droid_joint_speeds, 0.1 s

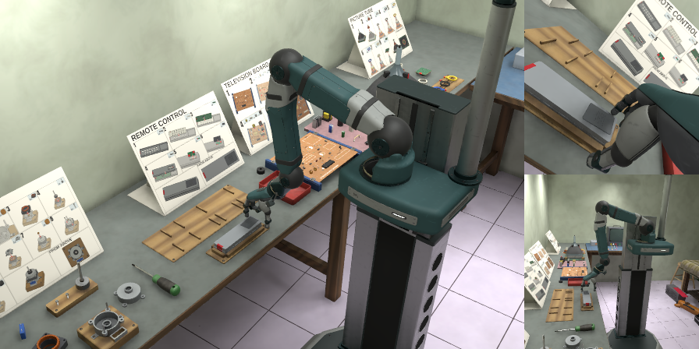R joints 85 64 126 -47 8, 118 -406 43, 8 1 -100, -1 -100 -1, 49, tips 15 3 124, 15 91 126, 6 43 74. Torso joints 781. Base. Camera 1363 672 1369, -63 -53 -57, -65 76 1

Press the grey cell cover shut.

[0.00, 0.00, 0.02, -0.02, 0.00, 0.49, 0.000, 0.000, 0.000, 0.000, 0.000, 0.000, 0.000, 0.000, 0.000, 0.000, 0.000, 0.000, 0.00]
